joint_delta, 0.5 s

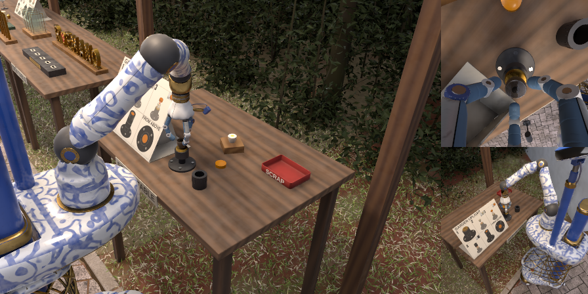R joints 40 41 68 115 -46 57 -145, 457 84 117, -1 1 -100, -96 -27 0, 45, tips 0 -31 147, 26 15 147, -27 15 146. Torso joints 567. Base. Camera -229 -918 838, 56 64 -53, 76 -64 3

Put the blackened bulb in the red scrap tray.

R489512481505483484509483t500510500i492495500m507496500 B500500500
